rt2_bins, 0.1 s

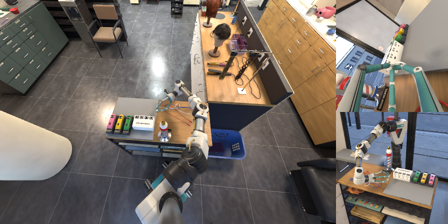R 538 -361 83, 1 98 -18, 3 -18 -98, 4, tips 0 -12 199, 1 5 197, -7 5 198. Base. Head -42 60. Camera 51 -57 1025, 37 -33 -87, -67 -74 0

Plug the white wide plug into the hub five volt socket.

0 135 139 122 133 127 123 255 128 128 128 128 128 128 128 128 128 128 128 128 128 128
